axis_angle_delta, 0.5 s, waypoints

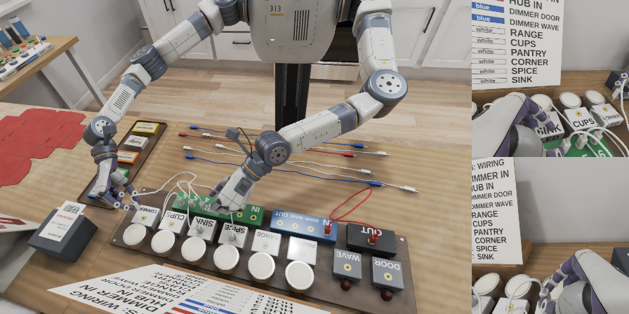R 753 -337 911, 15 68 -72, 98 -18 4, 1, tips 16 35 124, 16 58 125, 7 45 63, -10 43 56, -22 42 51. L 694 -135 892, -1 -72 -70, -100 2 0, 13, tips 16 -27 124, 16 -67 125, 6 -44 72, -10 -40 64, -21 -39 57. Base. Camera 1011 91 1485, -61 -25 -75, -25 96 -12

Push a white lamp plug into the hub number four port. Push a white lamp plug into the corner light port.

right position: 0.5 -0.1 -2.4; rotation: 0.33 -0.50 -0.80 0.8; gripper: 0.0; thumb: 0.1 0.7 -0.2; index: 0.1 -0.6 -0.2; middle: 0.0 0.0 0.0; ring: 0.0 0.0 0.0; little: 0.0 0.0 0.0
left position: 5.6 -0.1 5.7; rotation: 1.00 -0.03 0.02 9.3; gripper: 1.3; thumb: 0.0 0.0 0.0; index: -0.1 0.0 0.0; middle: 0.0 0.0 0.1; ring: 0.0 0.0 0.2; little: 0.0 0.0 0.1
base: 0.0 0.0 0.0
